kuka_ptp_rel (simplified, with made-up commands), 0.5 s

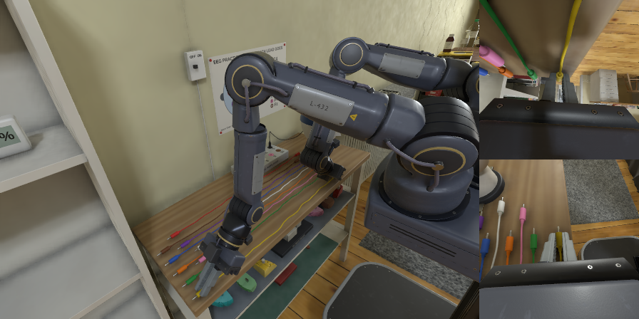R joints -33 86 1 90 -55 72 -2, 357 -77 16, 0 -75 -67, -100 1 -1, 10. L joints 21 62 -25 103 -119 40 -3, 357 565 16, 1 74 -67, -100 1 0, 10. Torso joints 555. Base. Camera -1 703 577, 66 -56 -50, -68 -73 -9

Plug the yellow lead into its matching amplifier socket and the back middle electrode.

R: PTP_REL {A1 0.07, A2 -10.35, A3 3.31, A4 5.23, A5 3.77, A6 0.79, A7 -1.15}
R: GRIP(0.0)
L: PTP_REL {A1 -5.83, A2 -9.80, A3 0.74, A4 5.00, A5 12.28, A6 -4.04, A7 -10.06}
L: GRIP(0.0)
